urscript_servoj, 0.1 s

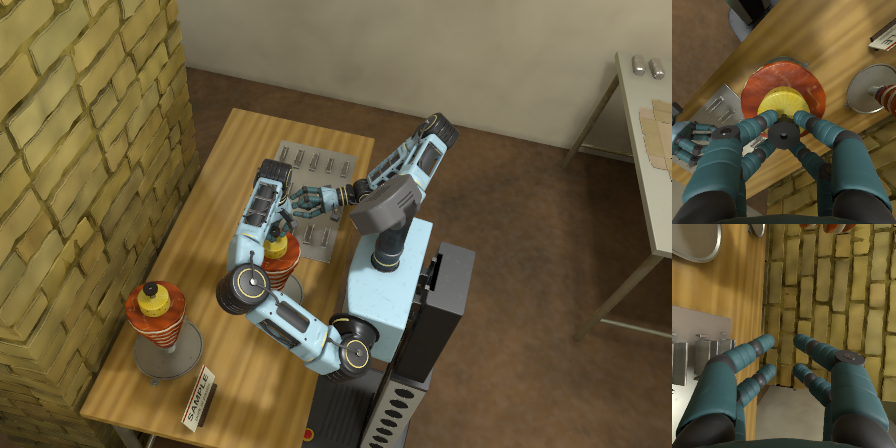R joints 37 114 -93 137 -108 -40 172, 376 -307 181, 87 46 -18, 16 8 98, 19, tips 19 -18 131, 19 18 131, -19 18 131, -19 -17 131. L joints 119 4 -89 88 118 -94 -39, 361 -76 338, 0 0 -100, 57 82 1, 15, tips 19 17 131, 19 -14 133, -19 -16 132, -19 12 133. Torso joints 712. Base. Camera 41 766 1531, 11 -61 -78, -95 -30 10
servoj([0.6482, 1.9915, -1.6256, 2.3847, -1.8819, -0.6910, 2.9968]) # right
rq_move(212) # right
set_thumb([0.019, -0.018, 0.131]) # right
set_index([0.019, 0.018, 0.131]) # right
set_middle([-0.019, 0.018, 0.131]) # right
set_ring([-0.019, -0.017, 0.131]) # right
servoj([2.0699, 0.0612, -1.5508, 1.5387, 2.0629, -1.6352, -0.6750]) # left
rq_move(221) # left
set_thumb([0.019, 0.017, 0.131]) # left
set_index([0.019, -0.014, 0.133]) # left
set_middle([-0.019, -0.016, 0.132]) # left
set_ring([-0.019, 0.012, 0.133]) # left
set_torso([0.712])
set_base([0.000, 0.000, 0.0000])

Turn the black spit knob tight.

servoj([0.6485, 1.9894, -1.6248, 2.3828, -1.8812, -0.6896, 2.9974]) # right
rq_move(211) # right
set_index([0.019, 0.017, 0.131]) # right
set_middle([-0.019, 0.018, 0.130]) # right
servoj([2.0493, 0.0576, -1.5338, 1.5336, 2.0428, -1.6499, -0.8444]) # left
rq_move(255) # left
set_thumb([0.019, 0.017, 0.130]) # left
set_index([0.019, -0.005, 0.131]) # left
set_middle([-0.019, -0.015, 0.131]) # left
set_ring([-0.019, 0.004, 0.131]) # left
